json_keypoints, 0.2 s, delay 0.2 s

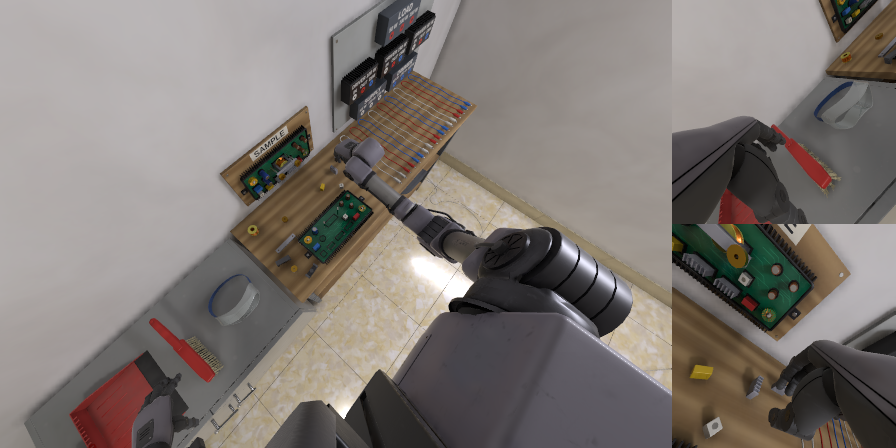R 539 -475 921, 7 -13 -99, 98 -17 10, 24, tips 15 27 124, 22 66 125, 5 67 125, -11 40 66, -27 38 60. L 345 373 975, 6 7 -100, -98 17 -5, 96, tips 15 12 123, 26 -105 124, 5 -106 125, -16 -106 122, -40 -102 103. Base. Camera 197 -42 1666, 24 -27 -93, -75 -66 0
{"right": {"points": [529.8, -459.1, 1039.5, 517.0, -471.3, 918.8, 560.3, -478.8, 923.0], "thumb": [15.2, 27.1, 124.2], "index": [22.2, 66.0, 124.8], "middle": [5.0, 66.6, 125.4], "ring": [-11.3, 40.0, 65.9], "little": [-27.0, 37.6, 59.6]}, "left": {"points": [337.8, 364.4, 1094.1, 287.7, 382.4, 971.9, 401.9, 362.9, 977.2], "thumb": [15.0, 12.0, 123.1], "index": [25.9, -105.4, 124.4], "middle": [5.0, -106.2, 125.3], "ring": [-16.1, -106.4, 121.7], "little": [-39.7, -102.0, 103.2]}, "base": [0.0, 0.0, 0.000]}

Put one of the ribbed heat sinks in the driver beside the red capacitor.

{"right": {"points": [592.0, -507.0, 1000.2, 585.7, -527.1, 880.1, 629.4, -527.2, 885.9], "thumb": [15.0, 26.8, 124.2], "index": [22.3, 65.4, 124.8], "middle": [5.0, 66.2, 124.6], "ring": [-11.4, 40.1, 65.6], "little": [-27.5, 38.1, 59.1]}, "left": {"points": [338.0, 364.6, 1094.0, 287.7, 382.5, 971.9, 402.0, 363.1, 977.1]}}
